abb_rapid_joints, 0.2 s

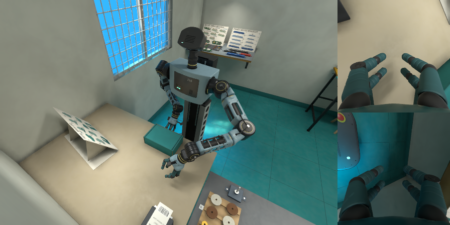R joints -34 24 -54 120 -47 -63 61, 219 -60 710, 59 4 -81, 80 12 59, 40, tips 19 -28 131, 19 28 131, -19 28 131, -19 -28 131. L joints 54 56 -65 96 77 -52 104, 568 206 880, 40 -40 -82, -39 -89 25, 31, tips 19 24 131, 19 -24 131, -19 -24 131, -19 24 131. Torso joints 696. Base. Camera 900 484 1711, -58 -47 -67, -63 78 0
T_ROB_R: MoveAbsJ [-33.8,23.8,-54.0,119.7,-47.4,-63.0,61.3], vmax, fine, tool0;
T_ROB_R: g_MoveTo 39.9;
T_ROB_R: Set_thumb [19.0,-28.3,131.5];
T_ROB_R: Set_index [18.6,27.8,131.1];
T_ROB_R: Set_middle [-18.6,27.8,130.8];
T_ROB_R: Set_ring [-18.6,-28.4,130.8];
T_ROB_L: MoveAbsJ [54.3,56.2,-65.4,95.6,77.3,-52.0,103.8], vmax, fine, tool0;
T_ROB_L: g_MoveTo 31.5;
T_ROB_L: Set_thumb [18.6,24.1,131.0];
T_ROB_L: Set_index [18.6,-23.6,131.4];
T_ROB_L: Set_middle [-18.6,-23.6,131.1];
T_ROB_L: Set_ring [-18.6,23.8,130.9];
Set_torso [696.0];
Set_base [0.0,0.0,0.0];

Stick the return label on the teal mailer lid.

T_ROB_R: g_MoveTo 39.7;
T_ROB_R: Set_thumb [19.0,-28.1,131.4];
T_ROB_R: Set_index [18.6,27.2,131.1];
T_ROB_R: Set_middle [-18.6,28.0,130.8];
T_ROB_R: Set_ring [-18.6,-28.5,130.9];
T_ROB_L: MoveAbsJ [53.7,60.8,-67.3,104.3,57.8,-46.9,104.3], vmax, fine, tool0;
T_ROB_L: Set_thumb [18.6,24.2,131.0];
T_ROB_L: Set_index [18.6,-23.8,131.3];
T_ROB_L: Set_middle [-18.6,-24.5,131.1];
T_ROB_L: Set_ring [-18.6,23.7,130.1];
